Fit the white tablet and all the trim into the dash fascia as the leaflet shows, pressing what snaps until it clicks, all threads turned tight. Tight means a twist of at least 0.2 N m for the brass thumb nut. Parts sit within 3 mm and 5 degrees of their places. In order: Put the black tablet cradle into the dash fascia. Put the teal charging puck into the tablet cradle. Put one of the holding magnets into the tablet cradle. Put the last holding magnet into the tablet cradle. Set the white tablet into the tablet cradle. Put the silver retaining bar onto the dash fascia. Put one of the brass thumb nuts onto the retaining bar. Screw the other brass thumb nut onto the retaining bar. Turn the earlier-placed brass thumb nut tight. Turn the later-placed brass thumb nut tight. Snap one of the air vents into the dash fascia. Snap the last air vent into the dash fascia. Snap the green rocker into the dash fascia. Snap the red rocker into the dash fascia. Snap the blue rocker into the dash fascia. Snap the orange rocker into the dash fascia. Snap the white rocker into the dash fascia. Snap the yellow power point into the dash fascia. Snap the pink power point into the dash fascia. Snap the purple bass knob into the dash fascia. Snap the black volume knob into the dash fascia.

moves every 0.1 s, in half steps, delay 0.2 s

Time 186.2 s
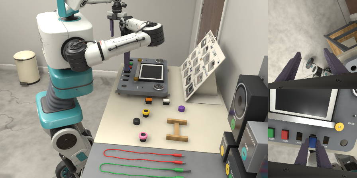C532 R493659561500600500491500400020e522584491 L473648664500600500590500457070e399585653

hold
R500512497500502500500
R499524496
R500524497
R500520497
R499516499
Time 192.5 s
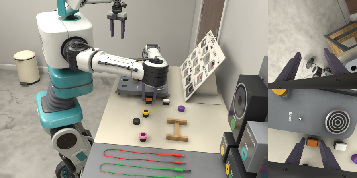C532 R523676509500600500600500492045e520598435 L473648664500600500590500457070e399585653

R500500500500500500460
R500500500500500500460
R500500500500500500460
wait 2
R500500500500500500490
R500490500500500500490
R500474500500500500490
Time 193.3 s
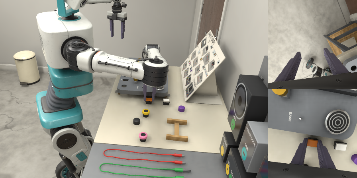C532 R523676509500600500600500492030e520598435 L473648664500600500590500457070e399585653

R499454501
R493434507
R482426522
R465430545e515462546
R449446566e521464570
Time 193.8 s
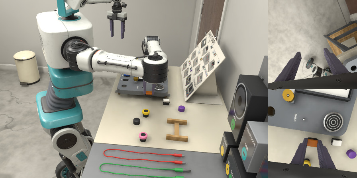C532 R521662511500600500600500492030e521593436 L473648664500600500590500457070e399585653

R437462579500502500500e521472589
R431472585e517474598
R428476587e510474602
R430482586501502501500e502478603
R434494582e495488602
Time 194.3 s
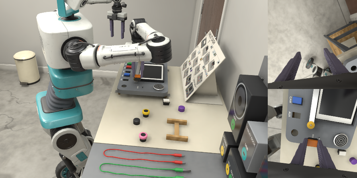C532 R504651533500600500600500491030e526584461 L473648664500600500590500457070e399585653

R446514566e494500579
R467538541
R485542519
R497532506
R500518500
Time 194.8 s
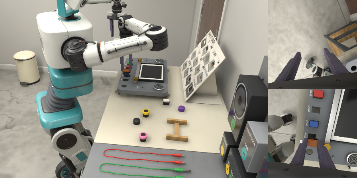C532 R492656548500600500600500490030e525585481 L473648664500600500590500457070e399585653

hold
hold
hold
R500510500
R500522500
R501524501
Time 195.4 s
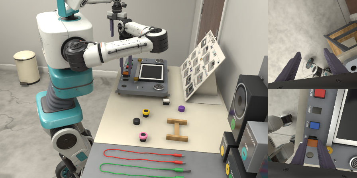C532 R492660548500600500600500490030e525586481 L473648664500600500590500457070e399585653

R503520500
R501516499
R500512500
hold
R500508500
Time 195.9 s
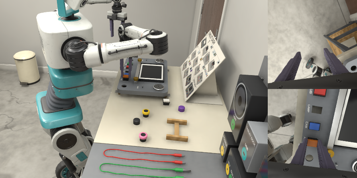C532 R492664548500600500600500490030e525589481 L473648664500600500590500457070e399585653

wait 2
R500504500
R500500500
R499498501
hold
R499500501
R500504500
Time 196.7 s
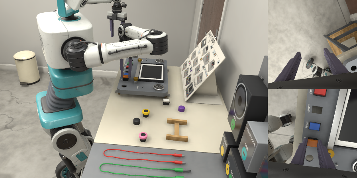C532 R492664548500600500600500490030e525589481 L473648664500600500590500457070e399585653

R501506499
R501510499
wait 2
R501504501
R501500501
R503498500
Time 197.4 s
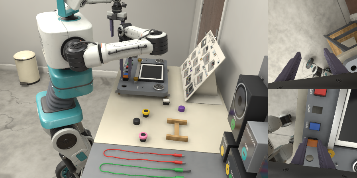C532 R492664548500600500600500490030e525589481 L473648664500600500590500457070e399585653

R504498502
R501502501
R500504500
R500508500
R500510500
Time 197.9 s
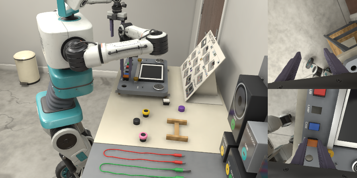C532 R492664548500600500600500490030e525589481 L473648664500600500590500457070e399585653

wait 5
R499508499
hold
R499506501
R501506501
R500506500500502500500
hold
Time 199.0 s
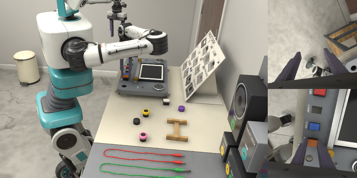C532 R492664548500600500600500490030e525589481 L473648664500600500590500457070e399585653

hold
R500508500500502500500
R501506501
R503506503
hold
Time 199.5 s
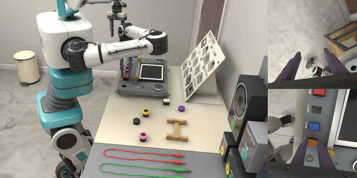C532 R492664548500600500599500489030e525589481 L473648664500600500590500457070e399585653

R504508502
R506508500
R506506500
hold
R504506499
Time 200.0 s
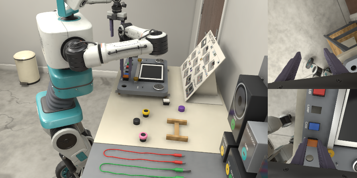C532 R492664548499600500599501489030e525589481 L473648664500600500590500457070e399585653

hold
R503508497
R501508499
R501508501
R500506500
R500506503
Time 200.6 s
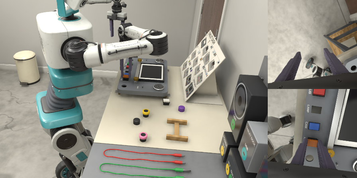C532 R492664548500600501599500489030e525589481 L473648664500600500590500457070e399585653

R498508504
R500508506
R501506507
R500506508
R501506510
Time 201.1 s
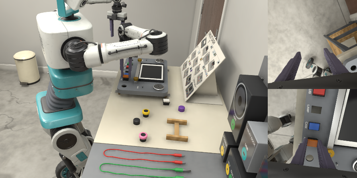C532 R492664548500600499599500489030e525589482 L473648664500600500590500457070e399585653

R504506510
hold
R507506510
R504506507504500499500
R504506504504498499500
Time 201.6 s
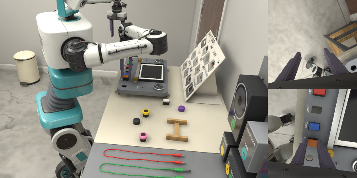C532 R492664548499600498599501489030e525589482 L473648664500600500590500457070e399585653

R504506502
R501506499
hold
R500506497501502499500
R499506496
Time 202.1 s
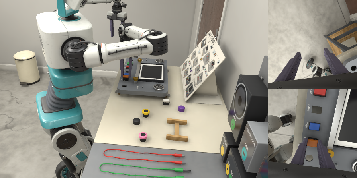C532 R492664548499600500600501490030e525589481 L473648664500600500590500457070e399585653

R499506496500502500500
R501506499
R503504500
R503504500
R503506500
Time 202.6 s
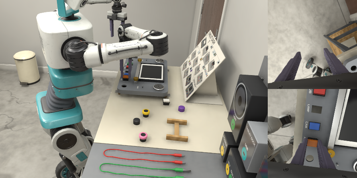C532 R492665548500600501599501489030e526590480 L473648664500600500590500457070e399585653

R501506501
R501506501
R500506500
R500506500
R500506500
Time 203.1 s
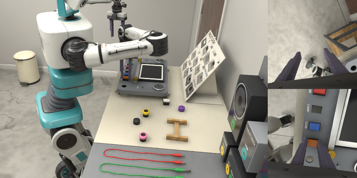C532 R492666548500600500599500489030e526590481 L473648664500600500590500457070e399585653

R500506500501502499500
R500508500500502497500
R501508501
R503508500
R503510500
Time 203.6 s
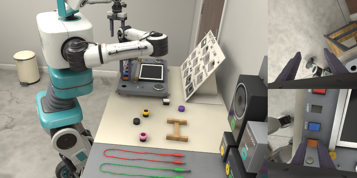C532 R492667548501600501599499488030e525591481 L473648664500600500590500457070e399585653

R503510500500500497500
R501510499
R501508499
hold
hold
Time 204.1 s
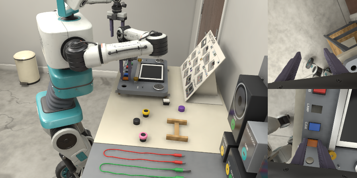C532 R492667548502600501599498488030e525591482 L473648664500600500590500457070e399585653

R500500500
hold
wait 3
R500510500
R500518500
R503528500
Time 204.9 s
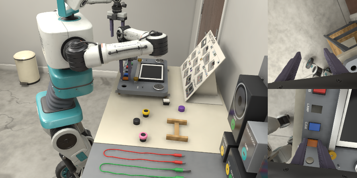C532 R492667548502600501599498488030e525591482 L473648664500600500590500457070e399585653

R503534500
R501534499
hold
R501526499
R500518500
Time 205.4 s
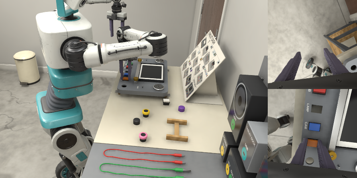C532 R492668548502600501599498488030e525591482 L473648664500600500590500457070e399585653

R500508500
R500500500
R500498500
hold
hold
hold
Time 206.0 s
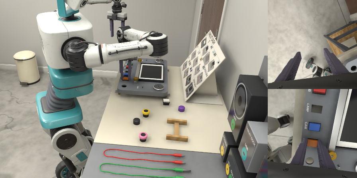C532 R492668548502600501599498488030e525591482 L473648664500600500590500457070e399585653

R500498500500500500515
hold
hold
hold
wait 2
R499498499
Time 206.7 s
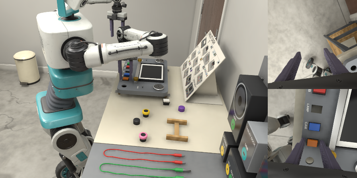C532 R492667548502600501599498488045e525591482 L473648664500600500590500457070e399585653

R496482493
R492466483
R484468450499498501500
R487478417499496501500
R531488409500494503500
R581496420
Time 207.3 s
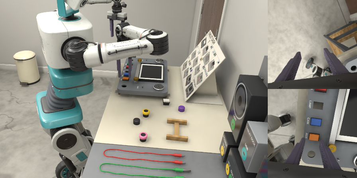C532 R489661540502600500599498489045e526587472 L473648664500600500590500457070e399585653

R608500431499496501500
R614500441497496500500e484506406
R617500447e482504427
R620498450497498500500e484508444
R620502450499496501500e485508454
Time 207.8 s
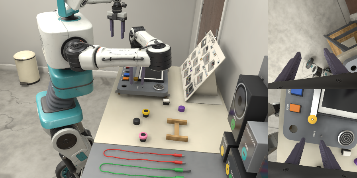C532 R513660520500600501600500493045e523590443 L473648664500600500590500457070e399585653

R612506454
R588522463499498499500
R561536474
R533534489
R513524496
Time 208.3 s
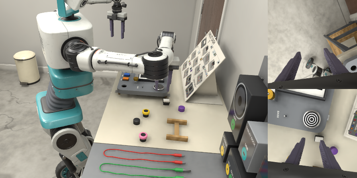C532 R542663508499600500600501496045e521593436 L473648664500600500590500457070e399585653

R503512500
hold
hold
R501510504501498499500
R503522506
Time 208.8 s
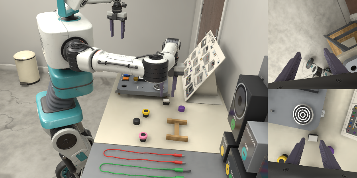C532 R545668506499600500600501496045e521595436 L473648664500600500590500457070e399585653

R503532506
R501534504
R501528501
R501518501
hold
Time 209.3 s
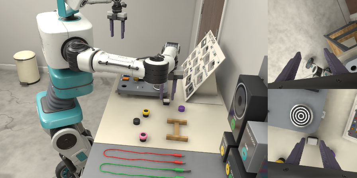C532 R545675508500600500600500496045e521598437 L473648664500600500590500457070e399585653

hold
R500500500
hold
R500500500500498500460
R500500500500500500460
R500500500500500500460
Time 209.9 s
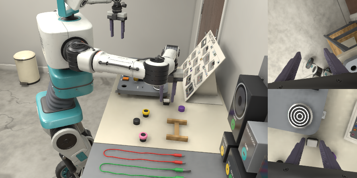C532 R545676508500600500600500497045e521598437 L473648664500600500590500457070e399585653

hold
R500500500500500500462
hold
R500498500
R499482499
R497460500
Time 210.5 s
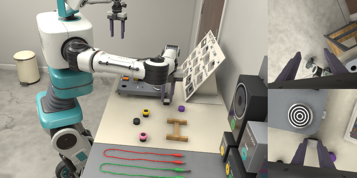C532 R545676508500600500600500497030e521598437 L473648664500600500590500457070e399585653

R490436507
R481422518
R454432536e506462524
R430450556500502500500e511468539
R413470568e515478552
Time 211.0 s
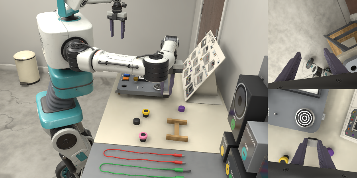C532 R542661510500600501600500497030e522591439 L473648664500600500590500457070e399585653

R409482575499502501500
R409488581500504503500
R413488585
R418486591501502501500
R426484597
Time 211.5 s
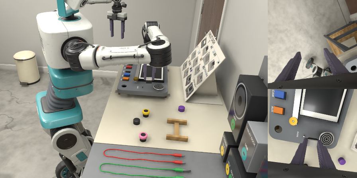C532 R518654531500600500600500494030e526586459 L473648664500600500590500457070e399585653

R437484603501504501500
R447484608e476482614
R454492610501502499500
R460504602501502499500
R474528572503502500500
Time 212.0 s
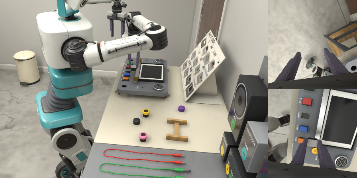C532 R499650562500600499600500491030e521582491 L473648664500600500590500457070e399585653

R488548543
R496544520
R500528506
hold
R501504499
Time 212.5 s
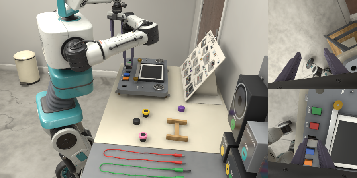C532 R495658574500600500600500490030e518587502 L473648664500600500590500457070e399585653

hold
hold
R500510497
R499518496
R499520496
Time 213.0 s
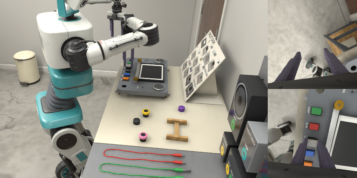C532 R495660574500600500600500491030e518588502 L473648664500600500590500457070e399585653

R500518497
R501514499
R500510500
hold
hold
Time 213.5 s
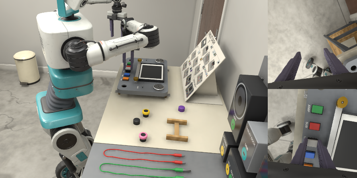C532 R494664573500600500600500491030e518590502 L473648664500600500590500457070e399585653

hold
hold
R500510500
R500520500
R503524500
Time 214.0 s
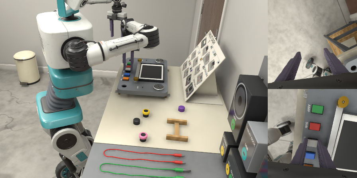C532 R494666573500600500600500491030e518590502 L473648664500600500590500457070e399585653

R503522500
R501530499
R501536499
R503538500
R503536500
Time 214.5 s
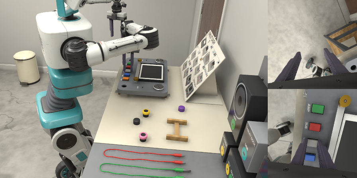C532 R494668573500600501600500491030e518592502 L473648664500600500590500457070e399585653

R503528500
R503518500
R503508500
R503500500
R503496500
hold
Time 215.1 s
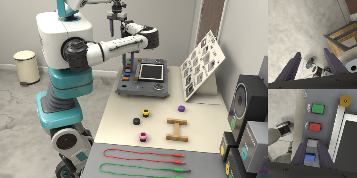C532 R494668573500600500600500491030e518591502 L473648664500600500590500457070e399585653

hold
R500500500
hold
L500502500
hold
R500500500500500500513 L500502500500500500480
hold
L500500500
hold
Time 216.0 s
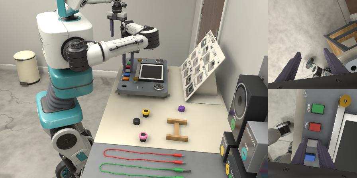C532 R494668573500600500600500490030e518591502 L473648664500600500590500457070e399585653

hold
hold
R501494499 L502498496
R503476494 L508490482
R512460481 L516486461
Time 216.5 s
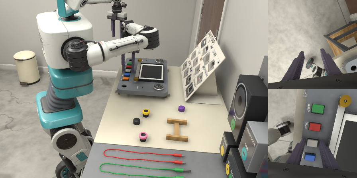C532 R494667573500600500600500491043e518591502 L473648664500600500590500457050e399585653

R526454454 L529492431
R542458427 L538502408
R552468409 L543508396
R557478402 L546508390e553478490
R557482399 L545510389e562474484
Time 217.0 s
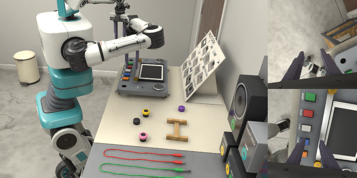C532 R503656558500600501600500490043e524586485 L481647644500600500590500457050e407582652

R557482399497502500500 L545510392
R557482399 L545510392
R557482399 L546510390
R558482398 L545510389e580480463
R558482401 L543510390
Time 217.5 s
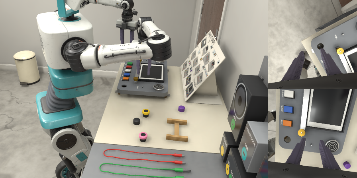C532 R519651530500600501599500490043e525586454 L494650613499600500590501457050e427577646

R557482402 L546508393
R551486410e471502426 L545510392
R540492428e474498445 L546510390499502499500
R529498452e483502467 L546510393
R517504474 L544510394
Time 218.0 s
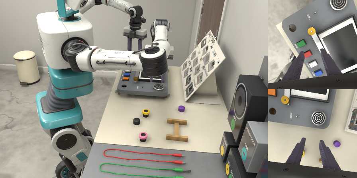C532 R533647504500600500599500490043e517587431 L506652582499600500590501457050e450573630

R508506488 L540510404
R503504494 L530512426
L521514449
R499500501 L513512472
L506510489
